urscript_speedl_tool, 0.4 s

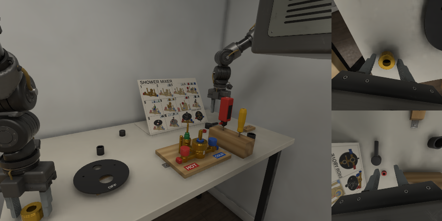R 294 274 936, 0 100 0, 75 0 -66, 40. L -305 364 338, 0 100 0, 100 0 9, 59. Base. Camera 386, 1 29 96, 100 -4 0

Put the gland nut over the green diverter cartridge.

speedl(in_tool([0.000, 0.000, 0.000, 0.00, 0.00, 0.00]), a=5) # right
rq_move(162) # right
speedl(in_tool([0.001, 0.000, 0.001, 0.00, 0.00, 0.00]), a=5) # left
rq_move(167) # left
set_base([0.000, 0.000, 0.000])
